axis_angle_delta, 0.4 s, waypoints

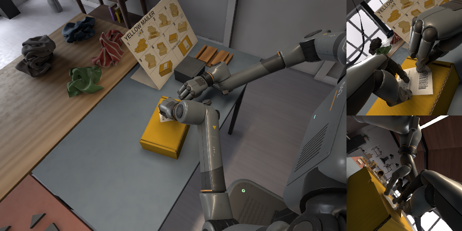R 543 -95 102, 44 68 -59, 2 65 76, 0, tips 15 40 123, 23 47 123, 6 45 63, -14 43 56. L 547 -36 89, 14 -3 -99, -95 28 -14, 6, tips 17 -31 123, 25 -62 125, 6 -44 75, -13 -40 67. Base. Camera 230 311 794, 37 -41 -83, -83 -55 -10

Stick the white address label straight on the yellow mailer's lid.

right position: 0.0 0.0 0.6; rotation: 0.97 -0.01 0.22 0.3; gripper: 0.0; thumb: 0.6 2.9 -1.4; index: -0.2 -2.5 -1.6; middle: 0.0 0.0 0.0; ring: 0.0 0.0 0.0
left position: 0.0 0.0 -0.9; rotation: 0.40 -0.83 0.38 0.3; gripper: 0.5; thumb: 0.2 0.0 0.0; index: 0.0 0.0 0.0; middle: 0.0 0.0 0.0; ring: 0.0 0.0 0.0
base: 0.0 0.0 0.0
